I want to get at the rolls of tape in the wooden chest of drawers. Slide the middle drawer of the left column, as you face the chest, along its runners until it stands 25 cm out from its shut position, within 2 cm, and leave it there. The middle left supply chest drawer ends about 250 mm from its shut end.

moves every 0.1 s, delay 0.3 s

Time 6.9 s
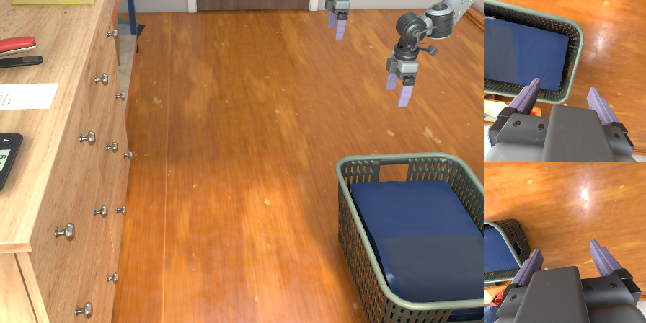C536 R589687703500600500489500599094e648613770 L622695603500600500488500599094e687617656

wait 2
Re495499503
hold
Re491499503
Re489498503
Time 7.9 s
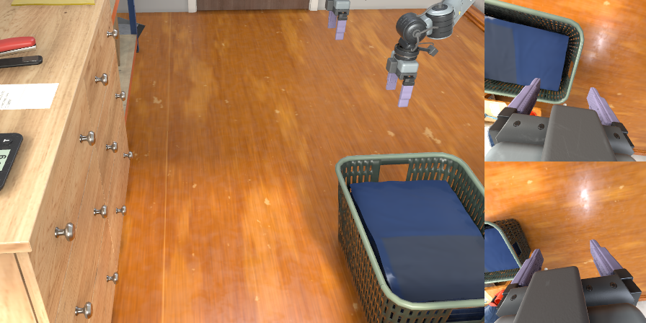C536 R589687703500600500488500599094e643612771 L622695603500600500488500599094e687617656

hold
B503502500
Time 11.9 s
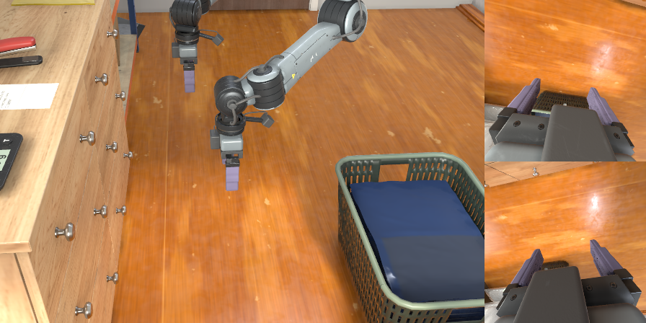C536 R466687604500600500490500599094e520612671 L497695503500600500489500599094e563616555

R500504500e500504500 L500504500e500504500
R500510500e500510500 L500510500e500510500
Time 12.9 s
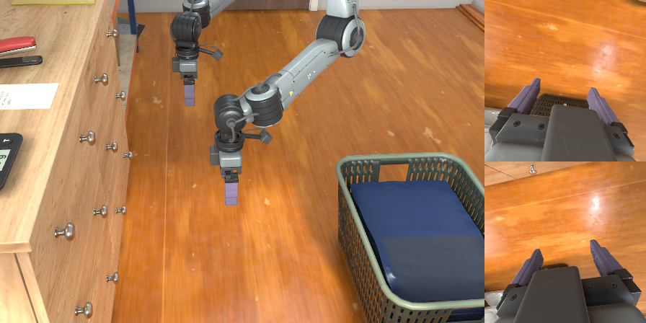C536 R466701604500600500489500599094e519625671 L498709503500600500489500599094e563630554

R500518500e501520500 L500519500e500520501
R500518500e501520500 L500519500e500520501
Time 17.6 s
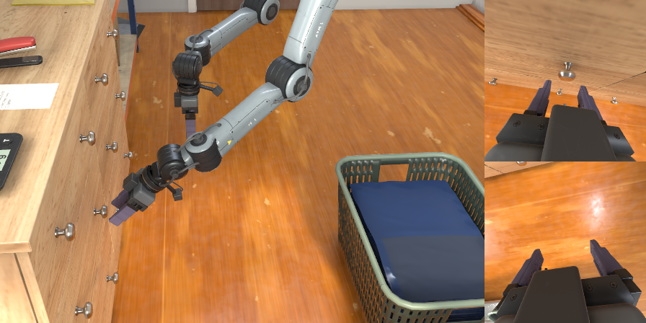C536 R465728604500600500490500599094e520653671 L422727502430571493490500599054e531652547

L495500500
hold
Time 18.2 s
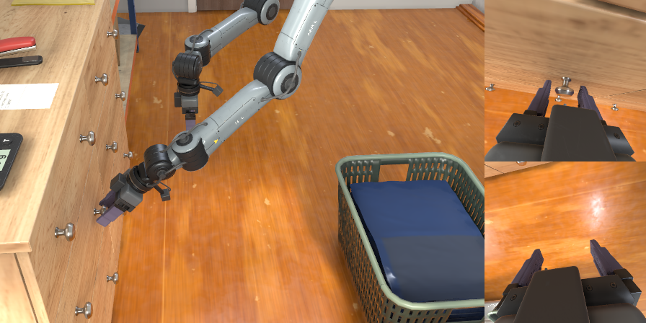C536 R466728604500600500490500599094e520653671 L417727501430571493490500599054e526650546

hold
hold
L500500500500500500460
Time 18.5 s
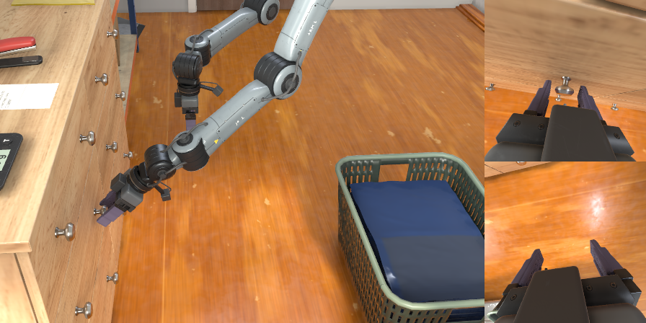C536 R466728604500600500490500599094e520653671 L417727501430571493490500599054e526650546

hold
hold
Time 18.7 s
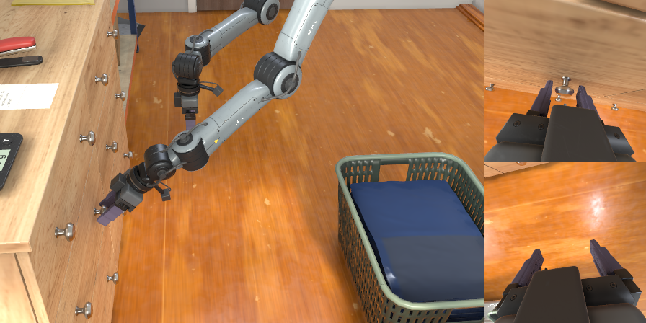C536 R465728604500600500490500599094e520653671 L417727501430571492489500599035e526650546

hold
hold
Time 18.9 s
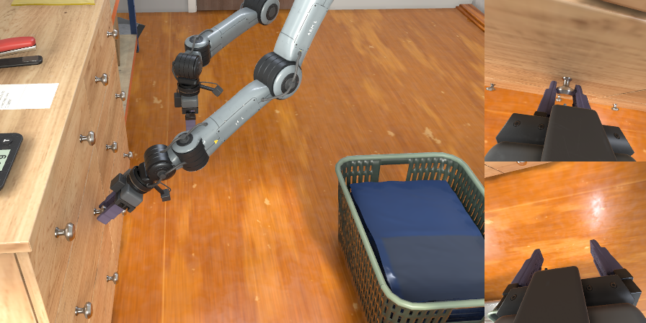C536 R466728604500600500490500599094e520653671 L417727501430571493489500599034e526650546

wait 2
L504501502
L509501503e508505507
L517501504e515508510
L526501505e522510511
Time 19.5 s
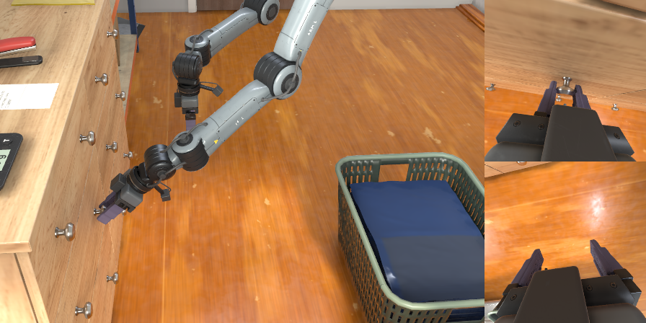C536 R465728604500600500490500599094e520653671 L417727501430571493489500599034e527650546

L536501506
L541501506
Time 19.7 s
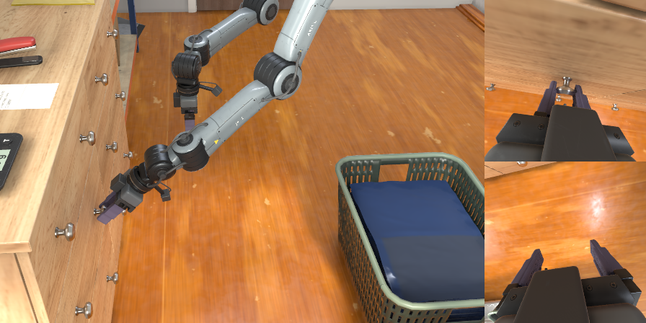C536 R464728603500600500490500599094e520653671 L418727501430571493489500599034e529651547

L544501507
L544501507
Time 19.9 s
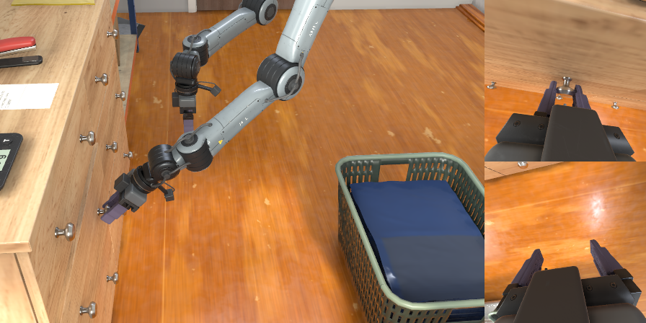C536 R464728603500600500490500599094e520653671 L423727502430571492489500599034e534653550

L545501507
L545501507
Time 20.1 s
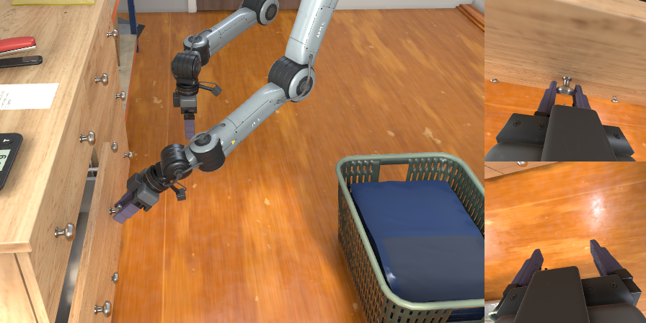C536 R465728603500600500490500599094e520653671 L431727502430571492489500599034e542656553

L546501507e533503516
L546501507e532501516
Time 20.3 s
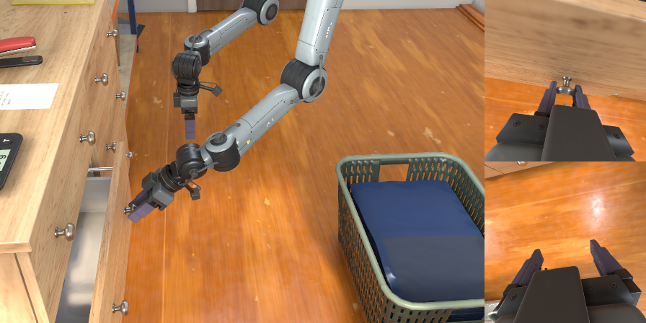C536 R465728603500600500490500599094e520653671 L440727503430571492489500599034e550657556

L547501507e532499514
L546501507
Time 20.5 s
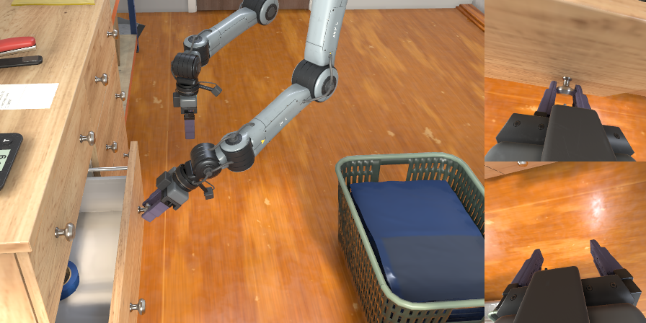C536 R465728603500600500490500599094e520653671 L449727504430571492489500599034e557658559

L543501507
L539501507
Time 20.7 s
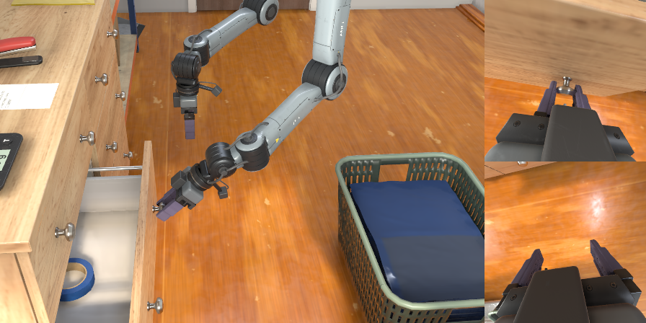C536 R465728603500600500490500599094e520653671 L458727505430571492489500599034e564658562

L534501506
L528501506
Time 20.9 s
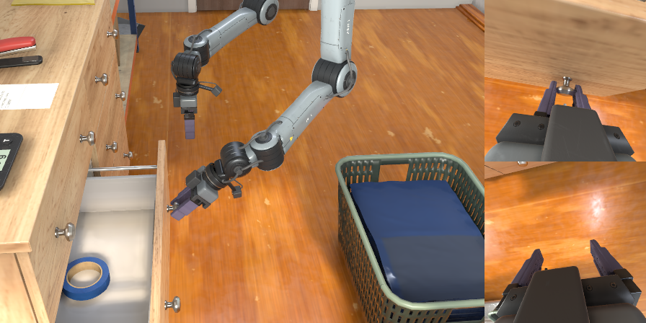C536 R465728603500600500490500599094e520653671 L467727506429570492489500599034e570657564

L521501505
L516501505
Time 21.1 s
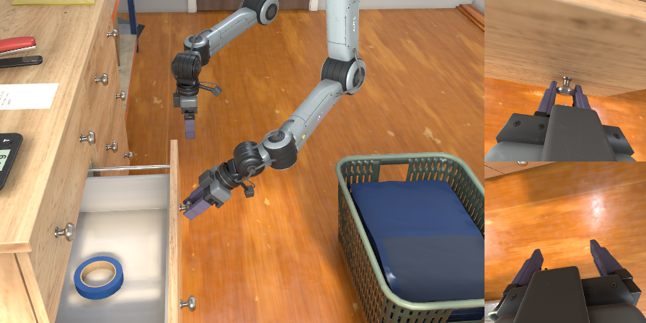C536 R465728603500600500490500599094e520653671 L474727507429570492489500599034e574656566

L511501504
L509501504
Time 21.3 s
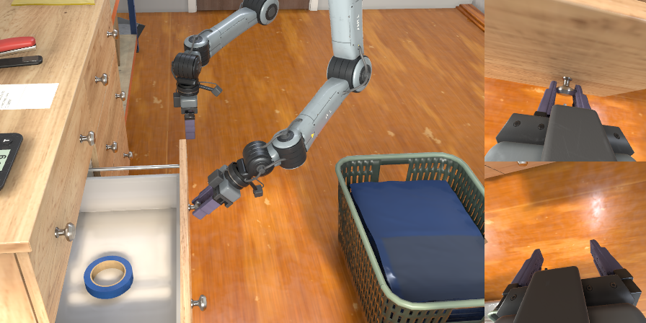C536 R465728603500600500490500599094e520653671 L478727507429570492489500599034e577656566

hold
hold
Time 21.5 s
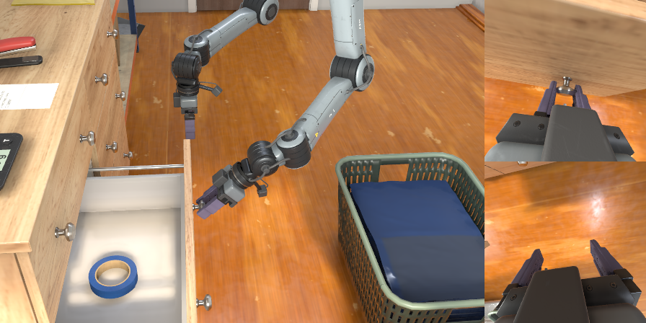C536 R465728603500600500490500599094e520653671 L479727507429570492489500599034e577656567

L508501504500500499516
hold
hold
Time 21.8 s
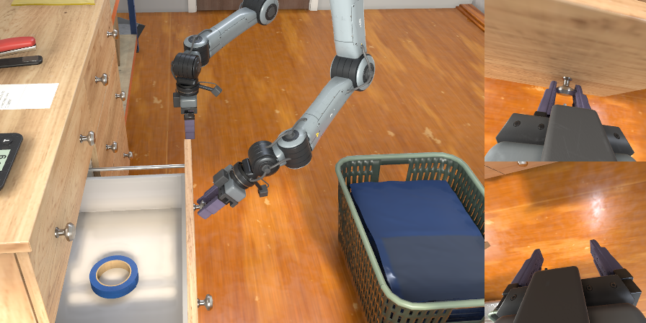C536 R465728603500600500490500599094e520653671 L479727507429570492490500599034e578656567

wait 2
L506500502500500500500
L502499500500500500540
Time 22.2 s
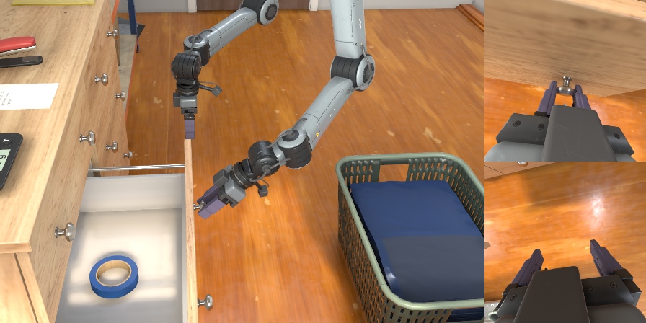C536 R465728603500600500490500599094e520653671 L480727507430571493490500599041e578655567

L506496499500500500540
L516494500500500500530
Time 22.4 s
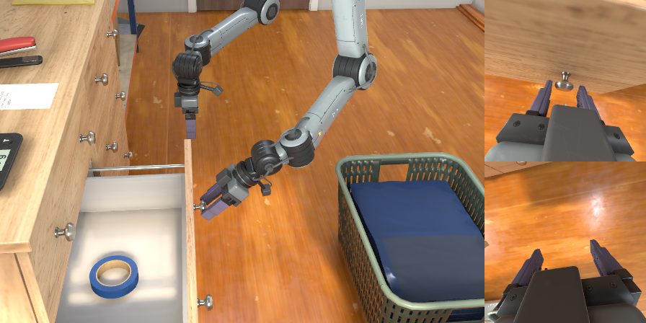C536 R466728604500600500489500599094e520653671 L482727509430571493490500599050e579655567

L528489503
L535484504e522492513
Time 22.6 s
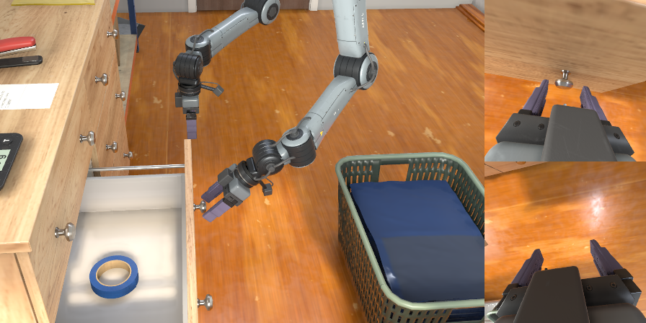C536 R465728604500600500490500599094e520653671 L483726508430571493490500599078e580655568

L532480504
L526479503
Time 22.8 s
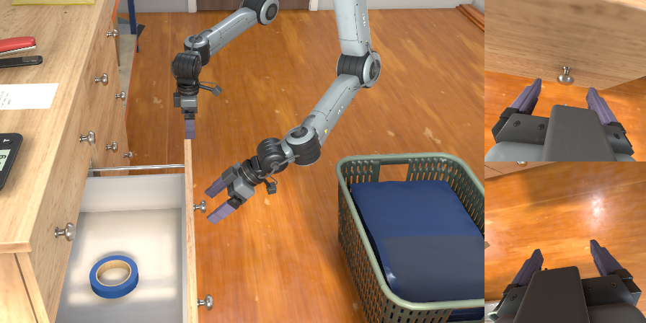C536 R465728604500600500490500599094e520653671 L488724509430571493490500599090e584654569

L518481501
L512486500
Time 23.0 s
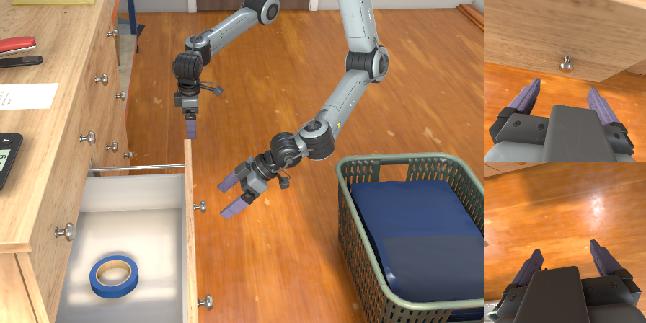C536 R466728604500600500490500599094e520653671 L496720510430571493490500599094e589652573

L507493500
L502498501
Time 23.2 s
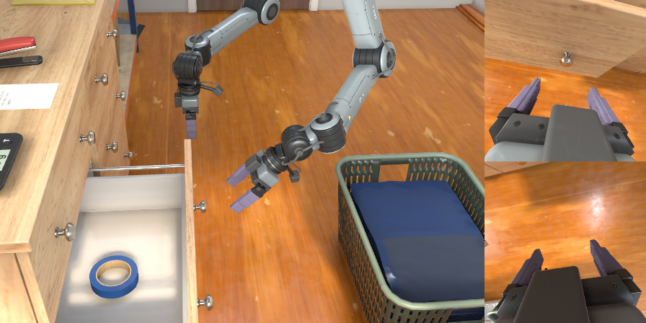C536 R466728604500600500490500599094e520653671 L501715510430571493490500599094e593650574

hold
hold
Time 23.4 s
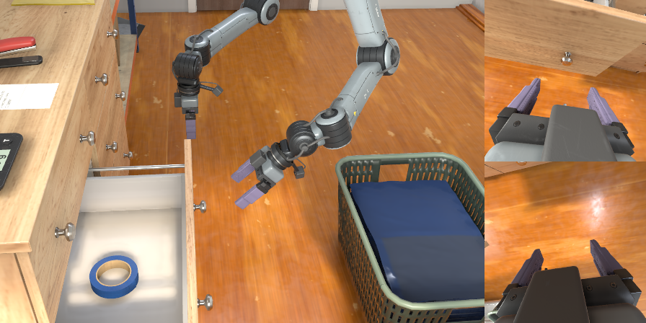C536 R466728604500600500490500599094e520653671 L503713510430571493490500599094e595649574

hold
hold
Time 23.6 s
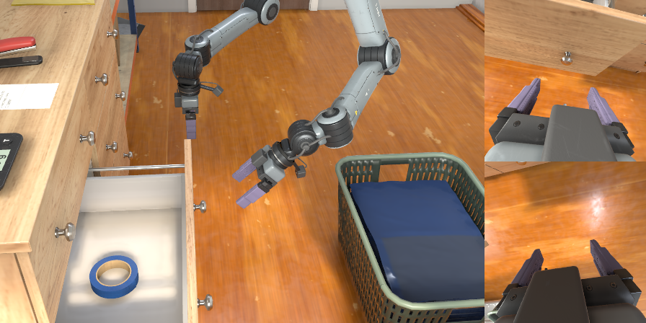C536 R466728604500600500490500599094e520653671 L503713510430571493490500599094e595649574

hold
hold
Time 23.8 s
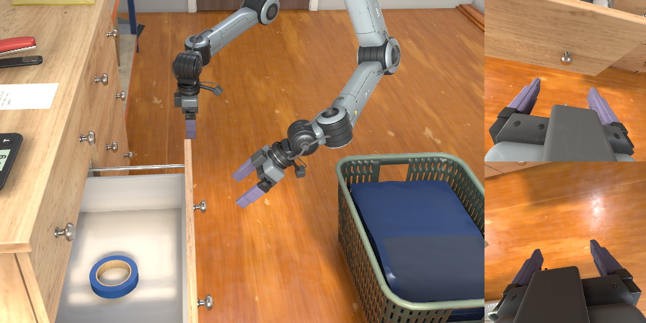C536 R465728604500600500490500599094e520653671 L502713510430571493490500599094e595649575

hold
hold
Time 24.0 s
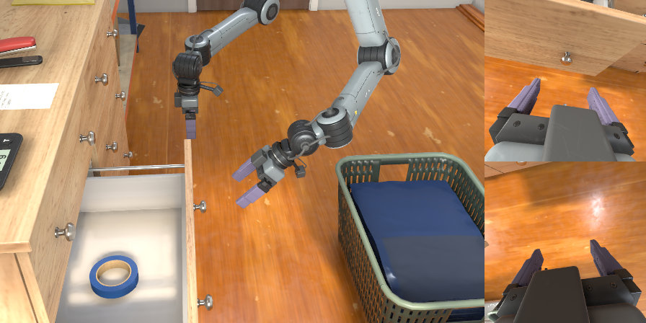C536 R466728604500600500490500599094e520653671 L503713510430571493490500599094e595649574

hold
hold
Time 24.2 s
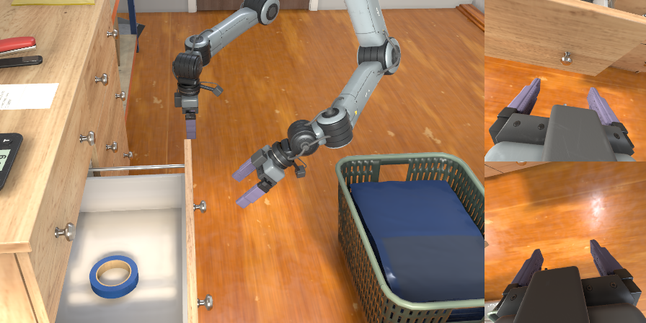C536 R466728604500600500490500599094e520653671 L502713510430571493490500599094e595649574

hold
hold
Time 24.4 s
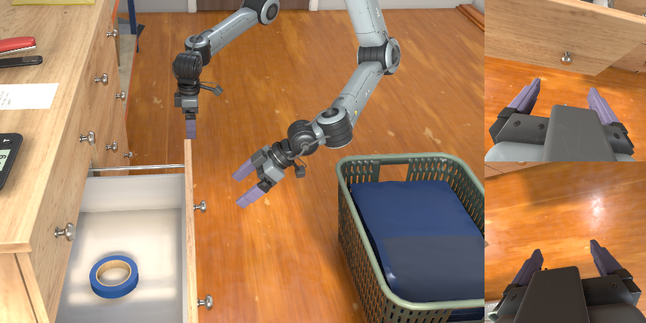C536 R466728604500600500490500599094e520653671 L502713510430571493490500599094e595649574

done
